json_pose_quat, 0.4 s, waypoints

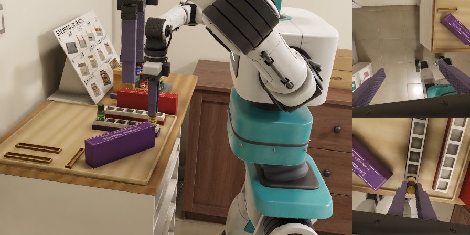R 358 -187 89, 0 0 -100, -13 -99 0, 21. L 370 239 368, 0 0 -100, 0 -100 0, 128. Base. Camera 267 1065 631, 1 -91 -41, -100 -4 6
{"right": {"position": [0.358, -0.187, 0.089], "rotation": [0.001, -0.998, 0.065, -0.002], "gripper": 0.021}, "left": {"position": [0.370, 0.239, 0.368], "rotation": [0.000, 1.000, 0.001, 0.000], "gripper": 0.128}, "base": [0.000, 0.000, 0.000]}

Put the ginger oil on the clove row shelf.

{"right": {"position": [0.353, -0.321, 0.149], "rotation": [0.002, -0.996, 0.087, -0.001], "gripper": 0.008}}
